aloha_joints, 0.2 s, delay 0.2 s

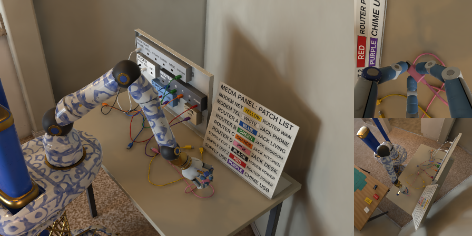R joints 49 47 -13 112 -59 -27 -137, 394 -449 853, 50 -33 -80, -66 45 -60, 17, tips 0 -19 147, 13 6 144, -14 6 144. Torso joints 571. Base. Camera -569 -1078 2030, 62 50 -60, 63 -78 0
[0.860, 0.815, -0.233, 1.961, -1.034, -0.466, -2.397, 0.12, 0.000, -0.019, 0.147, 0.013, 0.006, 0.144, -0.014, 0.006, 0.144, 0.571, 0.000, 0.000, 0.000]

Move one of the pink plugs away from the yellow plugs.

[0.747, 0.919, -0.293, 1.729, -0.678, -0.144, -2.192, 0.01, 0.000, -0.019, 0.147, 0.005, 0.005, 0.140, -0.005, 0.005, 0.140, 0.571, 0.000, 0.000, 0.000]
